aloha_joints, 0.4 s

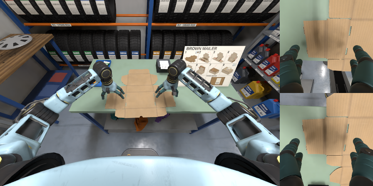R joints 46 35 -51 96 56 -102 -48, 488 -182 963, 0 0 -100, -4 100 0, 112, tips 19 -66 131, 19 66 131, -19 66 131, -19 -66 131. L joints 47 38 -53 100 58 -101 140, 473 179 964, 0 0 -100, 4 -100 0, 112, tips 19 66 131, 19 -66 131, -19 -66 131, -19 66 131. Torso joints 800. Base. Head 0 55. Camera 127 0 1489, 57 0 -82, 0 -100 0
[0.819, 0.661, -0.933, 1.742, 1.017, -1.756, 2.445, 1.00, 0.019, 0.066, 0.131, 0.019, -0.066, 0.131, -0.019, -0.066, 0.131, -0.019, 0.066, 0.131, 0.809, 0.612, -0.883, 1.668, 0.973, -1.780, -0.836, 1.00, 0.019, -0.066, 0.131, 0.019, 0.066, 0.131, -0.019, 0.066, 0.131, -0.019, -0.066, 0.131, 0.800, 0.000, 0.000, 0.000, -0.002, 0.959]

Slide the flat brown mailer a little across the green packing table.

[0.800, 0.654, -0.947, 1.721, 0.995, -1.724, 2.436, 1.00, 0.019, 0.063, 0.131, 0.019, -0.062, 0.131, -0.019, -0.062, 0.131, -0.019, 0.062, 0.131, 0.789, 0.612, -0.894, 1.653, 0.956, -1.747, -0.845, 1.00, 0.019, -0.063, 0.131, 0.019, 0.062, 0.131, -0.019, 0.063, 0.131, -0.019, -0.063, 0.131, 0.799, 0.000, 0.000, -0.001, -0.002, 0.959]
